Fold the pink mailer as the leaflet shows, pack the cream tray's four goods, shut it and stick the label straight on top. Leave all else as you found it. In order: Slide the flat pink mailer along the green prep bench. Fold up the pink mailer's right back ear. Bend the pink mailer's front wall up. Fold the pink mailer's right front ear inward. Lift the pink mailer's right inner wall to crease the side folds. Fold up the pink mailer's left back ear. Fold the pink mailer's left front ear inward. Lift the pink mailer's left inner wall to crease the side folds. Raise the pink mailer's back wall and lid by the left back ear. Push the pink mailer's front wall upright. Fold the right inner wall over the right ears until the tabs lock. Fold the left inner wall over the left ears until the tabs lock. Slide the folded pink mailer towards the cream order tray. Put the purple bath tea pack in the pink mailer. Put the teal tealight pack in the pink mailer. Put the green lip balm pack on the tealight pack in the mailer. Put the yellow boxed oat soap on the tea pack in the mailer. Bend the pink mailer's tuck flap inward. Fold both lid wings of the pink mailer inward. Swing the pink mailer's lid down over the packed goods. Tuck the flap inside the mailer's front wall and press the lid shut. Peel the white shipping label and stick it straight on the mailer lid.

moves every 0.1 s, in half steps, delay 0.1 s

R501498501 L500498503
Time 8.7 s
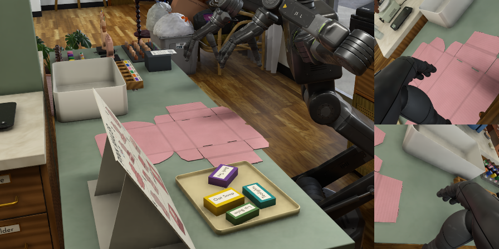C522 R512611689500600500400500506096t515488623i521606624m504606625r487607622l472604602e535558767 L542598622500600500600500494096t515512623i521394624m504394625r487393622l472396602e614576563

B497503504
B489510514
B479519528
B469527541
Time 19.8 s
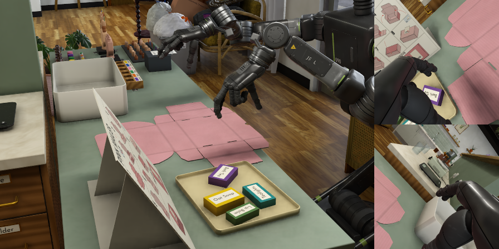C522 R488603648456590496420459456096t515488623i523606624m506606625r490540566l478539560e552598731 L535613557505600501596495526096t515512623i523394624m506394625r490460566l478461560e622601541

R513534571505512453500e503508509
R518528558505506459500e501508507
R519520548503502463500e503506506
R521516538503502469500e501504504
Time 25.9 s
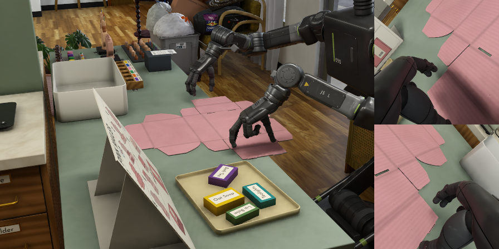C522 R510642684496600496419495441066t515505624i523585625m506587625r490540566l478539560e571617764 L547643571503600498600497504096t515512623i524395624m506395626r490460566l478461560e637617538

R479494495483476511500t500511500i500495500m500490500 L505494559497540503500
R480494491483476511500t500509500i500495500m500495500 L506494567499540504500
R480494488481476510500t500503500m500497500 L507494571497540506500
R480496486481476510500t500499500i500499500m500499500 L510496577496540504500e476502512
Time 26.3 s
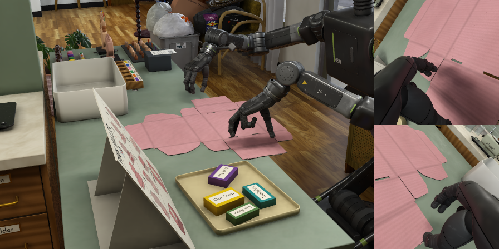C522 R506641682491598483432481429041t515518624i524575625m506574625r490540566l478539560e574618766 L548642583500600495597499475096t515512623i524395624m506394626r490460566l478461560e635618539

R478496483481476512500t500504499i500497499m500496499r500500499l501500499 L509496581497540503500e470500515
R479498481483476511500t500502500i500499500m500499500r501500500 L507496579497540503500
R480496483483476511500t500505500i500498500m500498500r500500499 L509496578496540504500
R482496481483476511500t500499500i500501500m500502500r500500501 L507496576497540506500
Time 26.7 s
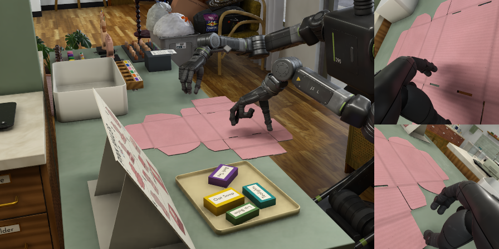C522 R501640678488594468447467422036t515521624i524572625m506571625r490540566l479539559e573621764 L549641599495600493585500448096t515512623i524395624m506394626r490460566l478461560e629618542

R483498480481476512500t500499500i500501500 L507496574499540504500
R485498479483474511500 L508498568497540503500
R486498480483474511500 L509498561496540504500
R488498481483476511500 L506498550496540504500
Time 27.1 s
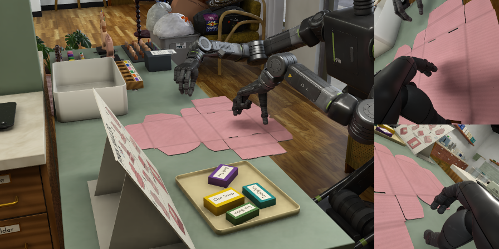C522 R496640673488587453467452419037t515521624i524573625m506573625r490540566l479539559e571627755 L550641616490599492564501423096t515512623i524395624m506394626r490460566l478461560e620620549

R490500481483476511500 L506498541499540504500
R492498483483476511500 L505498531499540504500
R496500484483476511500 L504502518497538503500
R499506487487482507500 L503526509497524503500
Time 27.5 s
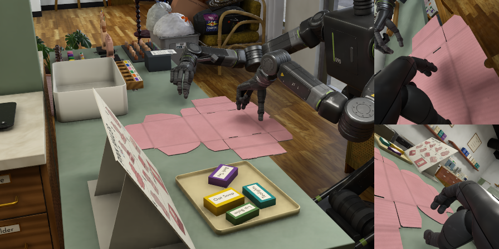C522 R494639669491581442483441421037t515521624i524573625m506573625r490540566l479539559e568630748 L551641624485599494542501409096t515512623i524395624m506394626r490460566l478461560e616620552

R502514487491488503500 L503550500
R502522487493490501500 L504550499
R503526489494490503500 L503532500
R503516494 L503514500
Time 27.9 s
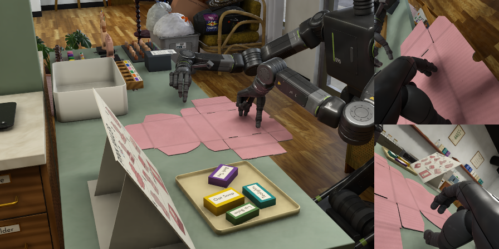C522 R494643666495575434494434425037t515521624i524573625m506573625r490540566l479539559e566631741 L551649625483598494532500405096t515512623i524395624m506394626r490460566l478461560e617623553

R503506497
L501500499
hold
hold
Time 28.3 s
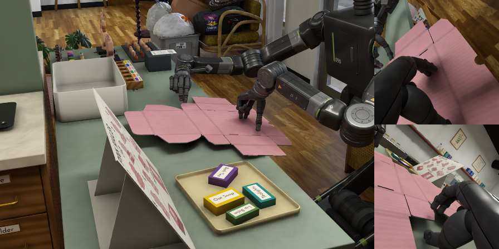C522 R494645666496574433496433426037t515521624i524573625m506573625r490540566l479539559e566632739 L551651625483598495532500405096t515512623i524395624m506394625r490460566l478461560e618624553

R506498472e494498491
R509498446
R511496442 Lm500499500
R509498458 L500498497
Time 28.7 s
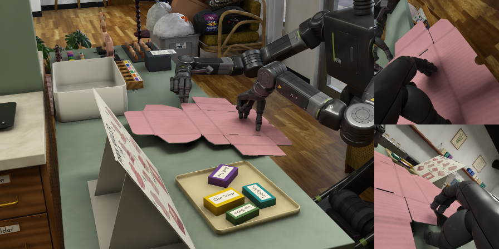C522 R495645659496575433496433426037t515521624i524573625m506573625r490540566l479539559e565632736 L551651625483598495532500405096t515512623i524395624m506394625r490460566l478461560e618624553

R505496479 L493490496500492497500
R503496492499500499500 L482480493501484496500
L470474490501482496500
L461476485501482496500
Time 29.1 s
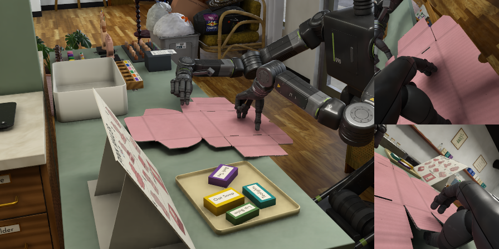C522 R495645655496574433496433426038t515520624i524573625m506573625r490540566l479539559e565633735 L549649624485599494538500407096t515512623i524395624m506393625r490460566l478461560e617624553

L447486474504488490500
L434496464506496486500
L437504464509500483500
R503496500 L448510470509500486500
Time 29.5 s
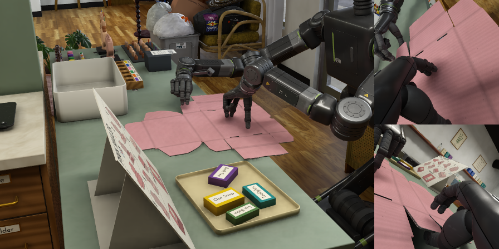C522 R496645655497574433496433426038t515520624i524573625m506573625r490540566l479539559e565633735 L537647618494600497545500411096t515512623i524395624m506393625r490460566l478461560e609620558

R510480493 L471524481506500492500
R516462482 L490532493m500501500
R517454469504496501500 L501526499
R515458458508492500500
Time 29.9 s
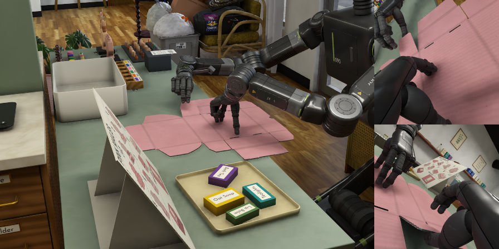C522 R497641653496574433496433426039t515520624i524573625m506573625r490540566l479539559e565632735 L531649615499600502545502411096t515512623i524395624m507393624r490460566l478461560e608620560

R513470448513490499500t500502500
R515482444518490499500
R518494441520490500500 Lm498500502
R516504442518490502500t501502500e482474464 Lt500498501
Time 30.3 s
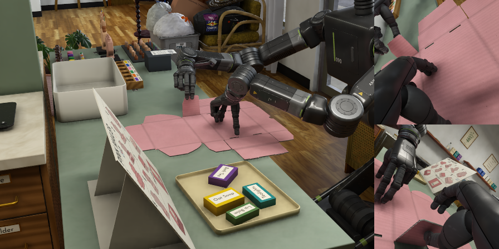C522 R501635642501581441501441419038t515520624i524573625m506573625r490540566l479539559e560626728 L531650615498600502545503411096t515513623i524395624m507394624r490460566l478461560e608621560

R515516449516490502500e485480464
R512524458511492500500e492490466
R510528468506492500500t500502500 L504522499
R509528475501492501500 Lm497500502
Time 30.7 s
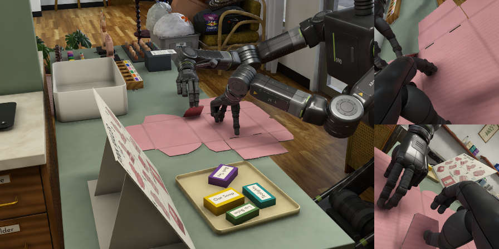C522 R503639633504586450507450414038t515520624i524573625m506573625r490540566l479539559e558623722 L531650615498600502545503411096t515513623i524395624m507394625r490460566l478461560e608621560

R504518487500494500500 Lt500497501
hold
L504522499494498494500
hold
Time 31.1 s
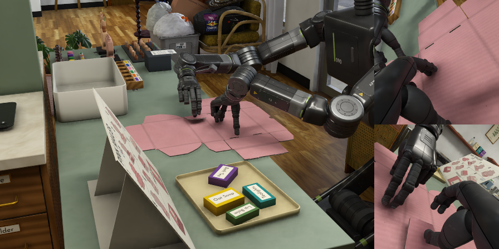C522 R505643630506587451510450414036t515522624i524573625m506573625r490540566l479539559e558623718 L531649615498600503545503411096t515513623i524395624m507394625r490460566l478461560e608621560

Lm497500501
Rt500499500
hold
R499500501
hold
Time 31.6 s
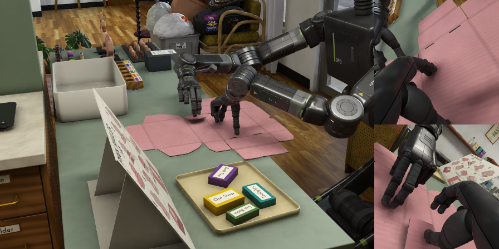C522 R505643630506587451510450414036t515522624i524573625m506573625r490540566l479539559e558623718 L531649615498600503545503411096t515512623i524395624m507393625r490460566l478461560e608621560

Rt500498500
R500498500
Lm497500501
hold
R497484506497502500500 Lm496501501
R491456517494502500500 Lt501498501
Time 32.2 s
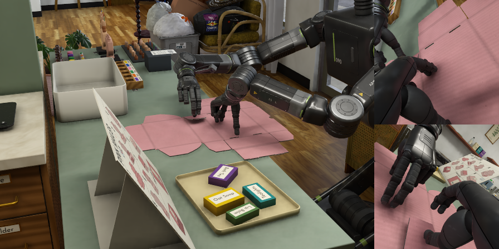C522 R504643630506587451510450414037t515521624i524573625m506573625r490540566l479539559e558623718 L531649615498600503545503411096t515512623i524395624m507393625r490460566l478461560e608621560

R490440530492504500500
R494442537489504500500
R504456547490508498500
R513466560490514498500
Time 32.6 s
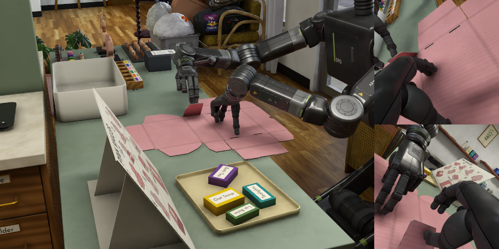C522 R503632636505583445508445417038t515520624i524573625m506573625r490540566l479539559e558622725 L531649615498600503544503410096t515512623i524395624m506394625r490460566l478461560e608621560

R524474568490518498500e533528594 Lt502497501
R533484568489518500500e541528597
R546490561492516500500
R560498548494510500500
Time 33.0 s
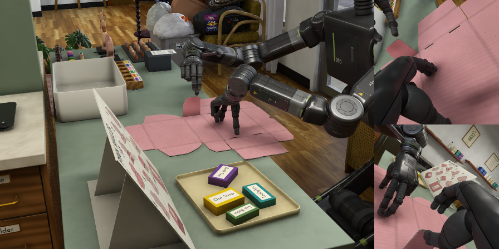C522 R507627648498580440498440420038t515520624i524573625m506573625r490540566l479539559e563627740 L531649615498600502544503410096t515512623i524395624m506394625r490460566l478461560e608621560

R576504535494504500500 Lm497500502
R590508527496502499500
R603512523497502500500
R610514519496504501500e564502577
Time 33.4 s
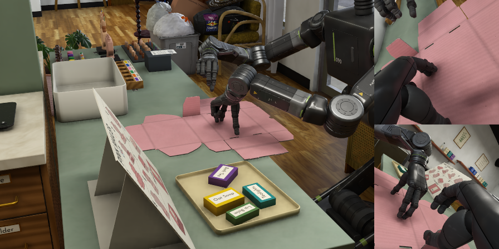C522 R525628657495577437494437423038t515520624i524573625m506573625r490540566l479539559e578632760 L531649615498600503544503410096t515512623i524395624m506394626r490460566l478461560e608621560

R613518516 Lt503498500
R612518512496502499500
R605520507496502499500 Lt504498500
R595526503496502499500 Lm497500501
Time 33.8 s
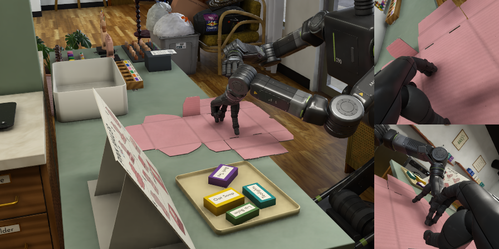C522 R545631660493576435492435425038t515520624i524573625m506573625r490540566l479539559e588631772 L531649615498600503544503410096t515512622i524395624m506394626r490460566l478461560e608621560

R586540497497502500500 Lt500498501
R574562490499504501500 Lt502499500
R561576482500504500500 Lt500498500
R544574477500504500500 Lt503499500
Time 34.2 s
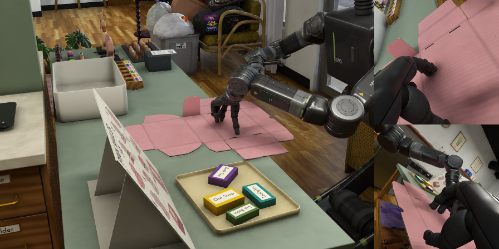C522 R564640659490574434490433426038t515520624i524573625m506573625r490540566l479539559e599630779 L532649615498600503545504411096t516512622i524395624m506393626r490460566l478461560e608621560

R509556463500508497500 Lt500499500
R463526450501514499500 Lt503499500m498501500
R443492452500518500500
R459460473500524500500 Lt502499501
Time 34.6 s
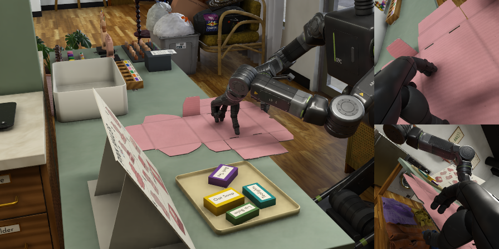C522 R566651652487574434485433427038t515520624i524573625m506573625r490540566l479539559e602641773 L532650615498600503545504411096t516512622i524395624m506393625r490460566l478461560e608621560

R476444490501524501500t499502500
R479440495501522501500t498505500 Lt499499501m500502502
R469446491501516501500t497507499 Lt502499500
R459454487504510499500t497508499 Lm501502502
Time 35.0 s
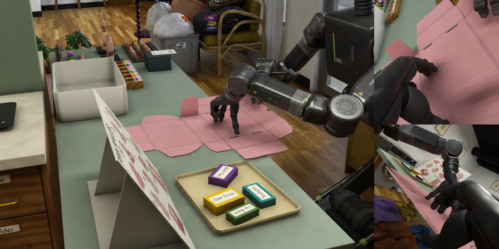C522 R559641649476574438473433431043t517515625i524573625m506573625r490540566l479539559e603653760 L531649616498600502545502411096t516512622i524395624m504393625r490460566l478461560e607621560

R451464484507504499500t497509499 Lt501500500m502502502
R447476482509502497500 Lt503500500m502502502
R447488482509500497500t496510499 Lt500500501m503503502
R447498482507500499500t496510499 Lt497500500
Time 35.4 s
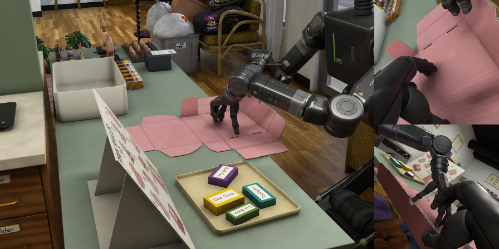C522 R549635646476578442469437429041t517517625i524573625m506573625r490540566l479539559e592651752 L531649615498600502546503411096t517511622i524395624m504392625r490460566l478461560e608621560

R452506485507500499500t495510499 Lt501501500m503504502
R461512488506498500500t495511499 Lt499501499
R470510493504498501500 Lt501501500m504504502
R483508494t494508498 Lt498501499
